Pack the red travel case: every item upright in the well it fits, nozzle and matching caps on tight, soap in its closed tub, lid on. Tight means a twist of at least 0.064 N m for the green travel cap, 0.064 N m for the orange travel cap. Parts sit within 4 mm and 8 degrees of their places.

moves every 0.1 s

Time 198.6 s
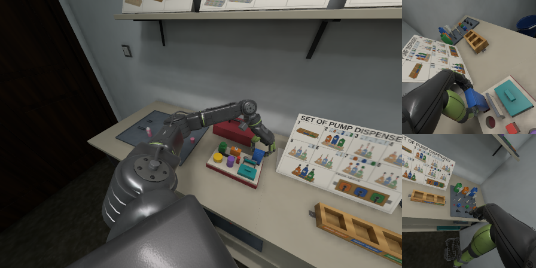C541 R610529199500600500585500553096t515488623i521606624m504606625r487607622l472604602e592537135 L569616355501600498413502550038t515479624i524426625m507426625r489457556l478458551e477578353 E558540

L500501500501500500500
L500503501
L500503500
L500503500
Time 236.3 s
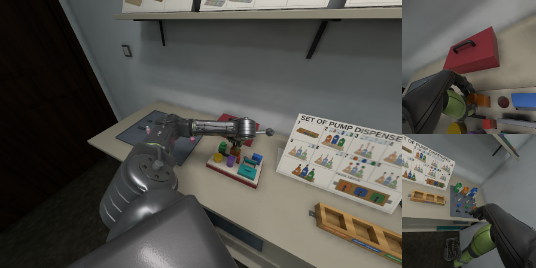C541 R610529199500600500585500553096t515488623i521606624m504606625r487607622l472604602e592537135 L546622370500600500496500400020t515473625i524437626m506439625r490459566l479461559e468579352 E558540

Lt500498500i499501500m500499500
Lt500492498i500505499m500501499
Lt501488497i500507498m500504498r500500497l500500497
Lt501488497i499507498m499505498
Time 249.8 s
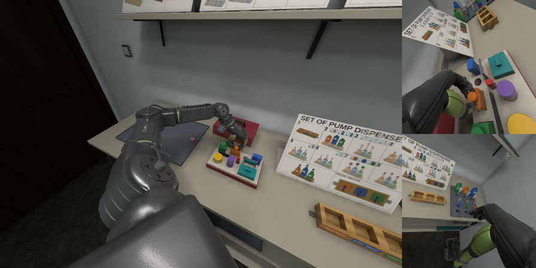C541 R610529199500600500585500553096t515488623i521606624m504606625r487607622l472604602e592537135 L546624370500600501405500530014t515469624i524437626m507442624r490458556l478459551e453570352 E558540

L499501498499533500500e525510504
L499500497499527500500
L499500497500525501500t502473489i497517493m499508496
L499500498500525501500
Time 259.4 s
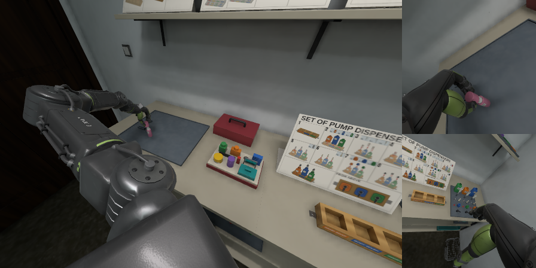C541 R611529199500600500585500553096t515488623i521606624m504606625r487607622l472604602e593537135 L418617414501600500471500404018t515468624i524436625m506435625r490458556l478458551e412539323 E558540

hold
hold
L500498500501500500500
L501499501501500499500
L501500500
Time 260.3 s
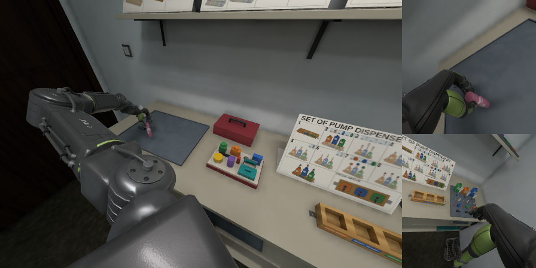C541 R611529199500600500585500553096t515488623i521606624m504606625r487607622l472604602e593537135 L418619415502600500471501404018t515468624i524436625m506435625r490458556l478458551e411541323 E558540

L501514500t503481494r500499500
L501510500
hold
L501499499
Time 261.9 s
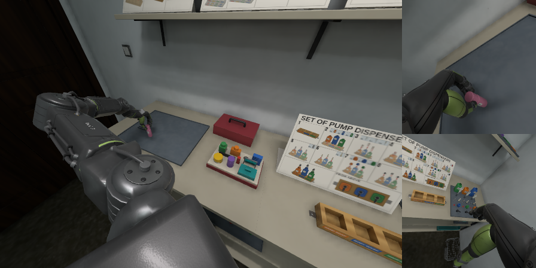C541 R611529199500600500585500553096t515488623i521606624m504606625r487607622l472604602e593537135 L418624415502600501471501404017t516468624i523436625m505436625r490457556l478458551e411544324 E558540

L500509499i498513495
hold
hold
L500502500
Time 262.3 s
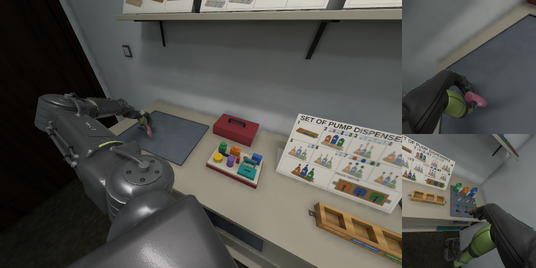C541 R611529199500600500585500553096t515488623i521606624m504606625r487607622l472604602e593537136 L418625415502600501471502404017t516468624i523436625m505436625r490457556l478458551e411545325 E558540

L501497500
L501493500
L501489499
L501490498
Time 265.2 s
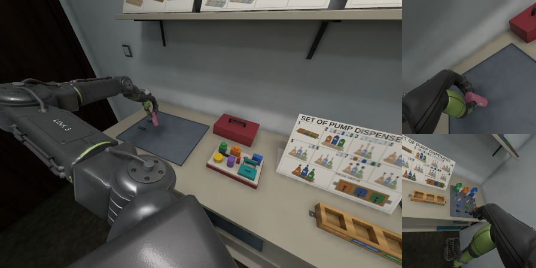C541 R611529199500600500585500553096t515488623i521606624m504606625r487607622l472604602e593537135 L434597408501600501465501406017t515468624i523436625m505436625r490457556l478458551e407535314 E558540

L558488479500506500500
L559494479499506500500
L560498478499507500500
L561499478500507500500
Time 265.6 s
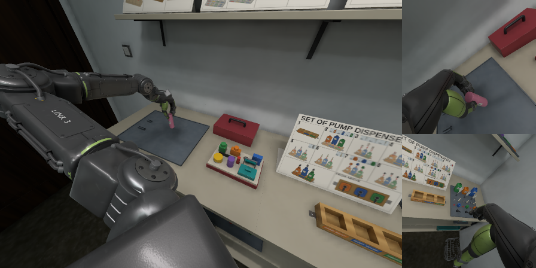C541 R611529199500600500585500553096t515488623i521606624m504606625r487607622l472604602e593537135 L463594398500600500455500411017t515468624i523436625m505436625r490457556l478458551e410526315 E558540

L560499478500506500500
L559499478500506499500
L560500478500507499500
L559500478499506500500
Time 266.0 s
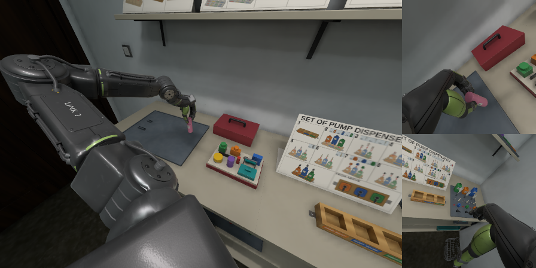C541 R611529199500600500585500553096t515488623i521606624m504606625r487607622l472604602e593537135 L489594388500600501446500416017t515468624i523436625m505436625r490457556l478458551e416524322 E558540

L559499478499506500500
L559499478500506500500
L559500478500507500500
L559500478500507500500
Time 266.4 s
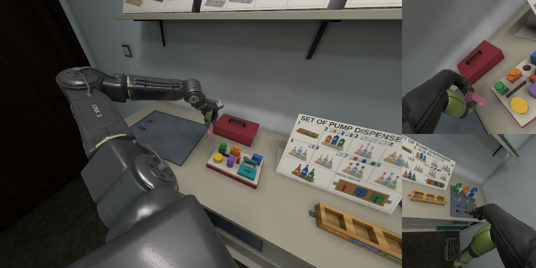C541 R611529199500600500585500553096t515488623i521606624m504606625r487607622l472604602e593537135 L511594380499600500439500420017t515468624i523436625m505436625r490457556l478458551e425533336 E558540

L559500478500506500500
L558501478500506500500
L558503478500506500500
L557509478500506500500e565562518
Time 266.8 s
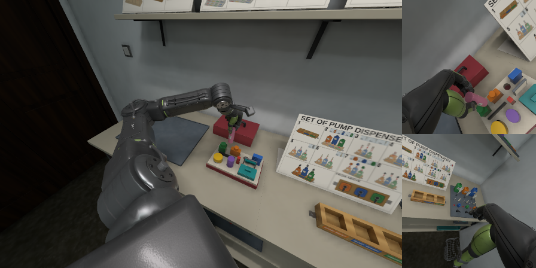C541 R611529199500600500585500553096t515488623i521606624m504606625r487607622l472604602e593537135 L537595370499600500432500426017t515468624i523436625m505436625r490457556l478458551e445563350 E558540

L555516478500506500500
L547526480501505500500
L535535485501504500500
L518536492
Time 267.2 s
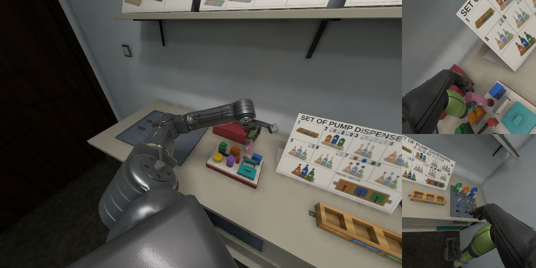C541 R610529199500600500585500553096t515488623i521606624m504606625r487607622l472604602e592536135 L558608362498600501427499432017t515468624i523436625m505436625r490457556l478458551e466579352 E558540

L505530497500501500500
L499517499
hold
hold
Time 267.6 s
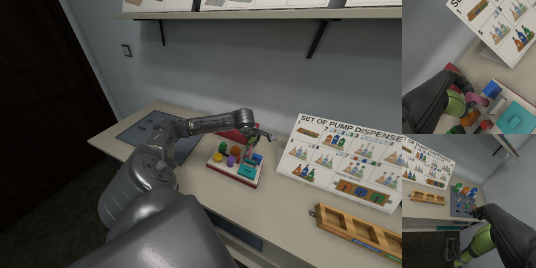C541 R610529199500600500585500553096t515488623i521606624m504606625r487607622l472604602e592536135 L559614362498600501426499432017t515468624i523436625m505436625r490457556l478458551e467582351 E558540

hold
hold
hold
L497499500
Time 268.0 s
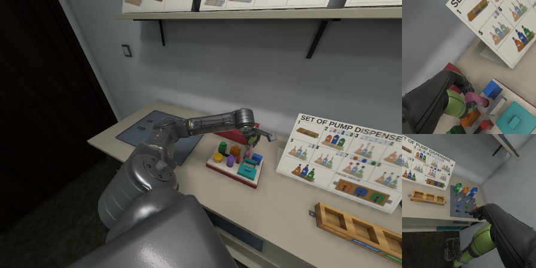C541 R610529199500600500585500553096t515488623i521606624m504606625r487607622l472604602e592536135 L559614362498600501426499432017t515468624i523436625m505436625r490457556l478458551e466582351 E558540

hold
hold
hold
L500501499501500500500
L501504499502500500500
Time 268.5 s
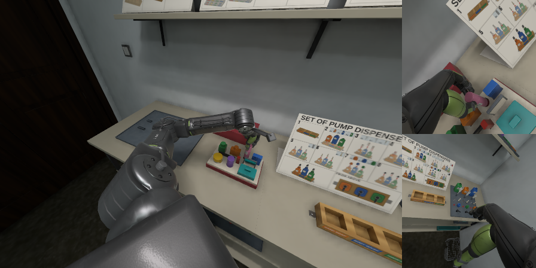C541 R610529199500600500585500553096t515488623i521606624m504606625r487607622l472604602e592536135 L559614362498600501427500432017t515468624i523436625m505436625r490457556l478458551e466582351 E558540

L501505499
L500504500
L499503500
L499503499
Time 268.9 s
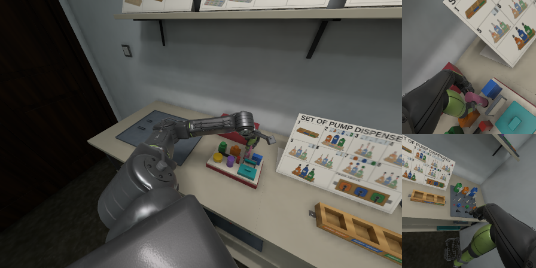C541 R610529199500600500585500553096t515488623i521606624m504606625r487607622l472604602e592536135 L559617362498600503426501432017t515468624i523436625m505436625r490457556l478458551e466583351 E558540

L499504499
L499505500
L499503500
hold
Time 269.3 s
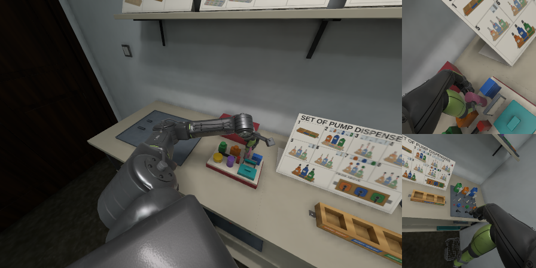C541 R610529199500600500585500553096t515488623i521606624m504606625r487607622l472604602e592536135 L559619362498600502426500432017t515468624i523436625m505436625r490457556l478458551e466584350 E558540

hold
L499505500t501475490i498512496
L499512500
L499512499
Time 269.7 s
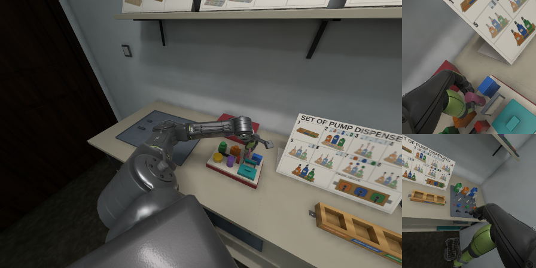C541 R610529199500600500585500553096t515488623i521606624m504606625r487607622l472604602e592536135 L559622362498600502426500432017t514468624i523436625m505436625r490457556l478458551e465585350 E558540

L499507499t502481493i499509497m500510496
Lt501493498i500503499m500504498
Lt500501500i500499500m500499500
Lt500503500i500497500m500497500
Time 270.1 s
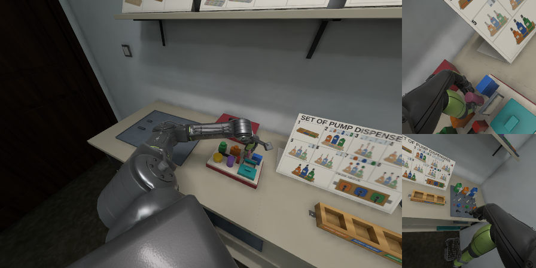C541 R610529199500600500585500553096t515488623i521606624m504606625r487607622l472604602e592537135 L559624362498600503426501432020t514470624i523435625m505434625r490457556l478458551e465585350 E558540

Lt500504500i500495500m500495500
Lt501508500i500492500m500494500r500502503l500502504
Lt501506500i500496501m501497500r500503504l500501503
Lt501503500i500500501r500502506l501502505
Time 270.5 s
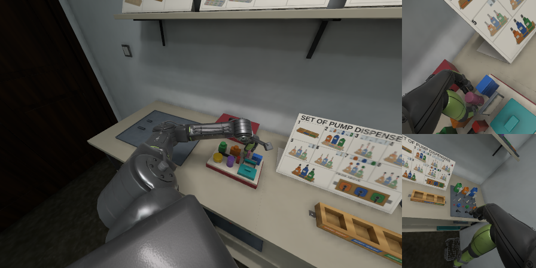C541 R610529199500600500585500553096t515488623i521606624m504606625r487607622l472604602e592537135 L559624362498600502427501432033t515477624i523428625m506429625r490460560l478460554e465585350 E558540

Ll501501503
Li500501500
Lr500500502l500500502
Lr500500502
Lr500500502
L499498500r500500502l501500502
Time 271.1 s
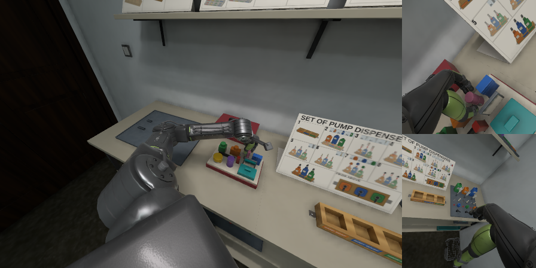C541 R610529199500600500585500553096t515488623i521606624m504606625r487607622l472604602e592536135 L559624362498600502426500432032t515477624i523430626m506429625r490460565l478461558e465585350 E558540

L499492500
L499485500
L499481500
L500480502
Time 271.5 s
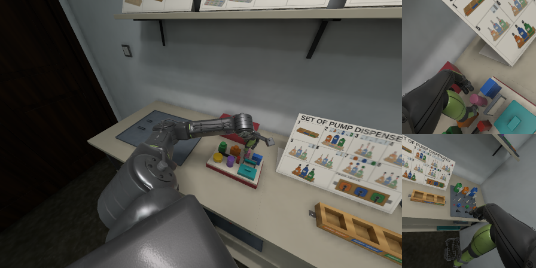C541 R610529199500600500585500553096t515488623i521606624m504606625r487607622l472604602e592536135 L559617362498600503427501432032t515477624i523430626m506429625r490460566l479461559e466584350 E558540

L499480513500498500500
L499479526500496500500t500495500i500505500m500505500
L499483541499495500500
L499488552499494499500t500498500i500502500m500502500
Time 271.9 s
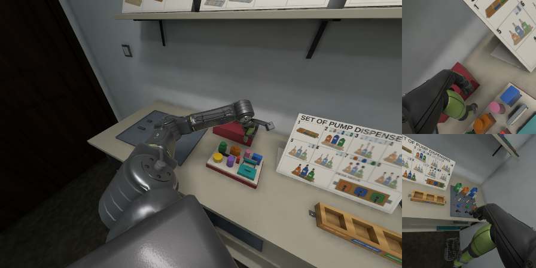C541 R610529199500600500585500553096t515488623i521606624m504606625r487607622l472604602e592537135 L559611373498600502430500429025t515474624i523434626m506433625r490460566l479461559e468581352 E558540

L498493557500492499500t501493499i500504499m500503499r500500499
L498496558500492499500t500500499i500501500m500501500r501500500
L499498558500492499500t500494499i500504499m500504499r500500499l500500499
L499499559500492499500t501489497i499506498m500506498r500500497l500500497
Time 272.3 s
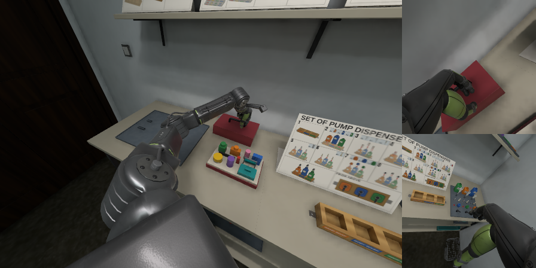C541 R610529199500600500585500553096t515488623i521606624m504606625r487607622l472604602e592537135 L559609398499600500439499421019t515470624i523436625m506435625r490460566l479461559e475579353 E558540

L499501556501493499500t501487497i499507498m500506498l501500497e528490502
L499502552501493499500t499505501i501497501m500497501r500500502l500500502
L499503542501494500500t499510503i501494502m500495502r500500502l500500502
L499505529501496500500r500500502
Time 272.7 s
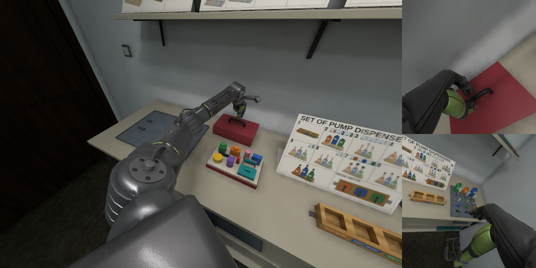C541 R610529199500600500585500553096t515488623i521606624m504606625r487607622l472604602e592537134 L559611422500600499447499415018t515469624i524436625m506436625r490460565l479461559e488574353 E558540

L499503515r500500501l500500501
hold
hold
hold
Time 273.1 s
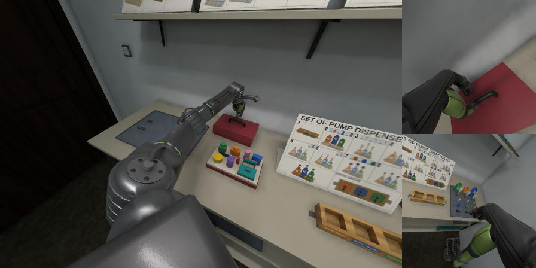C541 R610529199500600500585500553096t515488623i521606624m504606625r487607622l472604602e592537134 L559611425500600500448500414021t515471625i524435626m506435625r490460566l478461560e491573352 E558540

L498509499
L497518498
L497519498
L498513499
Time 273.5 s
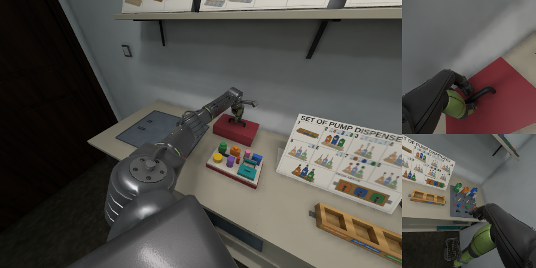C541 R610529199500600500585500553096t515488623i521606624m504606625r487607622l472604602e592537134 L558618425500600500448500414021t515471625i524435626m506435625r490460566l478461560e490576352 E558540

L499506499
hold
hold
Lt500494500i500506500m500505500
L499499499
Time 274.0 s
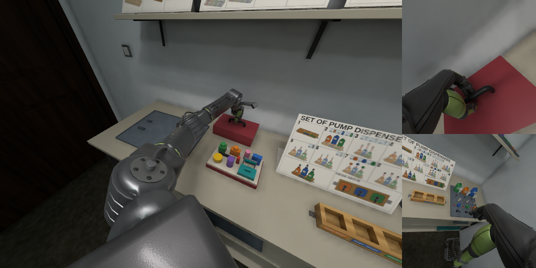C541 R610529199500600500585500553096t515488623i521606624m504606625r487607622l472604602e592537134 L558619425500600500448500414018t515470625i524437626m506436625r490460566l478461560e490577352 E558540

Lt500494500i500506500m500505500
Li500506500m500505500
Lt500500499i500503500m500505500
Lt500497499m500501499
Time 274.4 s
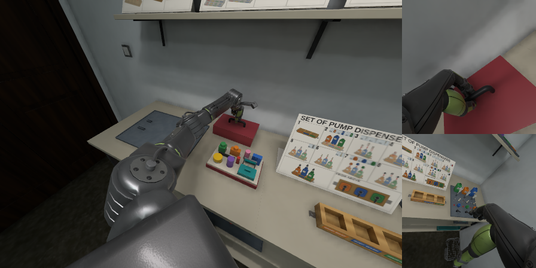C541 R610529199500600500585500553096t515488623i521606624m504606625r487607622l472604602e592537134 L558620425500600500448500414010t515467625i524442626m506442626r490460566l478461560e490577352 E558540

Lt501488497i499505498m500503498r500500499l500500499
Lt502480493i498508496m499506496r500500497l501500497
Lt502476491i498511495m499509495
Lt502478492r500500497l501499497
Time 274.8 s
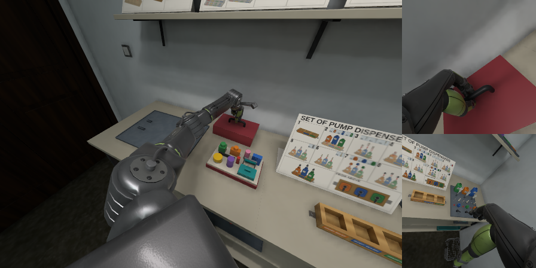C541 R610529199500600500585500553096t515488623i521606624m504606625r487607622l472604602e592537134 L558620424500600500448500414006t515464624i524443625m506442625r490460564l479461557e490577351 E558540

Lm500510496r500500497l501500497
Li497511496r500500497l500500498
Lr500500497l500500498
hold
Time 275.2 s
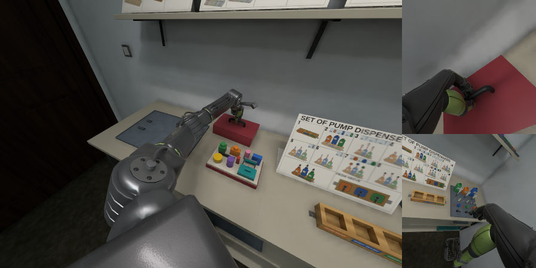C541 R610529199500600500585500553096t515488623i521606624m504606625r487607622l472604602e592537134 L558620424500600500448500414006t515463624i524443625m507442625r490460560l479461554e490577351 E558540

Lt503480492r500499497l500499498
L500497498
hold
L499497498r499499499l500499498
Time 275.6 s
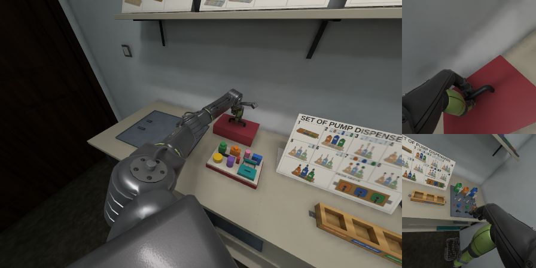C541 R610529199500600500585500553096t515488623i521606624m504606625r487607622l472604602e592537134 L558620424500600500448500414006t515463624i524443625m507442625r490459558l479460552e490577351 E558540

hold
L499497499
Lr500499499
L500490498
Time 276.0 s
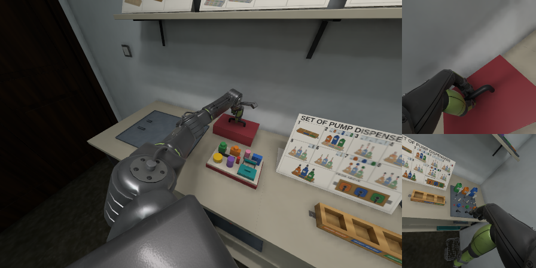C541 R610529199500600500585500553096t515488623i521606624m504606625r487607622l472604602e592537134 L558620424500600500448500414006t515463624i524443626m507442625r490458557l478459551e489577351 E558540

L499476496
L498463491
L496454482
L495454470
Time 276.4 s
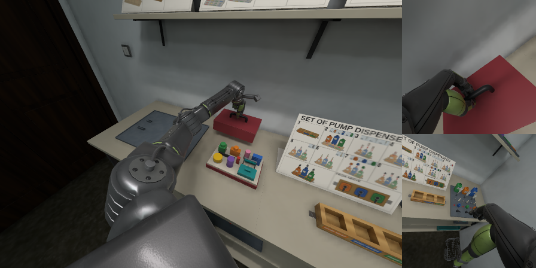C541 R610529199500600500585500553096t515488623i521606624m504606625r487607622l472604602e592537134 L557606420500600500448500414006t515463624i524443626m507442625r490458556l478459551e486574353 E558540

L493461458500499500500
L491473448e472499502
L491483444499499500500e472499501
L491490442499499500500
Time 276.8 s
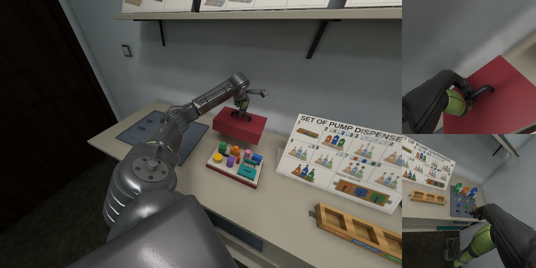C541 R610529199500600500585500553096t515488623i521606624m504606625r487607622l472604602e592537134 L554594400501600501450501414006t515463624i524443626m507442625r490458556l478459551e473573354 E558540

L490495441499499500500
L490497443499499500500
L491498445
L492498451499499501500
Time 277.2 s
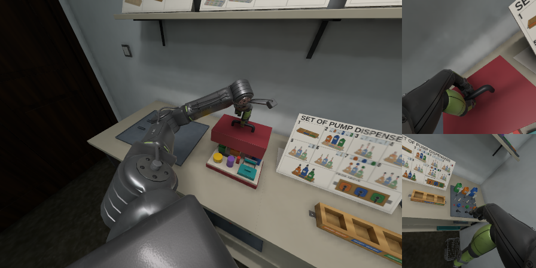C541 R610529199500600500585500553096t515488623i521606624m504606625r487607622l472604602e592537135 L550593378501600501451502413006t515463624i524443626m507442625r490458556l478459551e466574354 E558540

L494498462
L496498476499499500500
L498499489
L499499497
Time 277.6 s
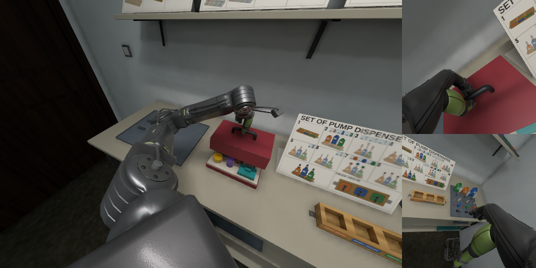C541 R610529199500600500585500553096t515488623i521606624m504606625r487607622l472604602e592537135 L548592365501600501452501412006t515463624i524443626m507442625r490458556l478459551e466575354 E558540

hold
hold
hold
hold
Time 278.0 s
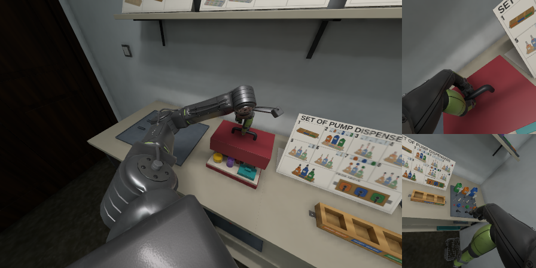C541 R610529199500600500585500553096t515488623i521606624m504606625r487607622l472604602e592537135 L548593364500600501452501412006t515463624i524443626m507442625r490458556l478459551e466575353 E558540

L499499499
hold
hold
hold
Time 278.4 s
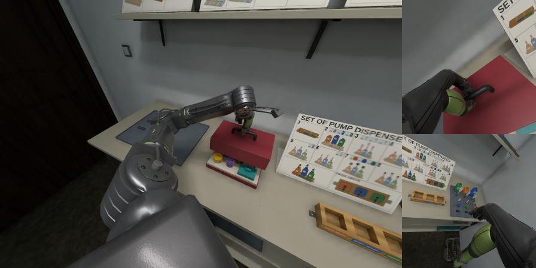C541 R610529199500600500585500553096t515488623i521606624m504606625r487607622l472604602e592537135 L548593364500600501452501412006t515463624i524443626m507442625r490458556l478459551e466575353 E558540

L494501491
L489504484500501500500
L488510484
L491515487
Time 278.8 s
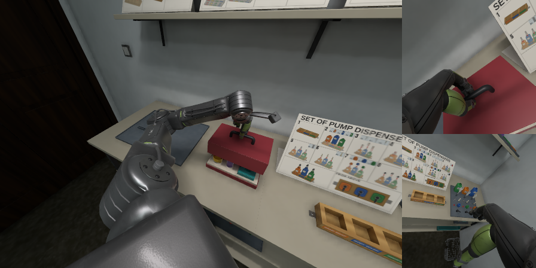C541 R610529199500600500585500553096t515488623i521606624m504606625r487607622l472604602e592537135 L545596360500600501451501413006t515463624i524443626m507442625r490458556l478459551e462575353 E558540

L495521493
L498524498499500500500
L499524500
L499521500t502481493m499510495r500499499
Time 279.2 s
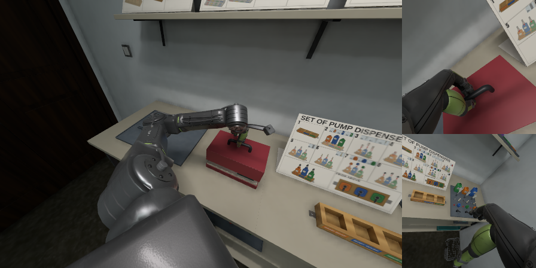C541 R611529199500600500585500553096t515488623i521606624m504606625r487607622l472604602e592537135 L544606358500600500451500413006t515463624i524443626m507442625r490458556l478459551e458577351 E558540

L499512499
hold
hold
L499498499
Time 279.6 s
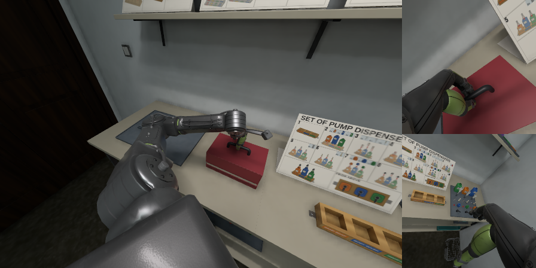C541 R610529199500600500585500553096t515488623i521606624m504606625r487607622l472604602e592537135 L544610358500600500451500413006t515463624i524443626m507442625r490457556l478459551e457578351 E558540

hold
L499499499500500499500
L499500499
L499501500
L500502500
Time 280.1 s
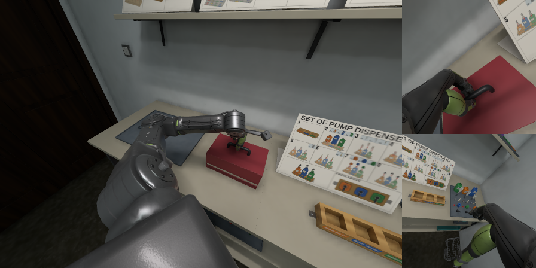C541 R610529199500600500585500553096t515488623i521606624m504606625r487607622l472604602e592537135 L544610358501600500451500413006t515463624i524443626m507442625r490457556l478459551e457578351 E558540

L500504499
L499505499
hold
hold
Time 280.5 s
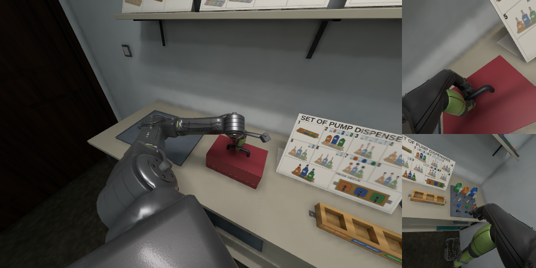C541 R610529199500600500585500553096t515488623i521606624m504606625r487607622l472604602e592537135 L544613358501600500451500413006t515463624i524443625m507442625r490457556l478459551e456578351 E558540

hold
L500502499
L500505499
L499503499
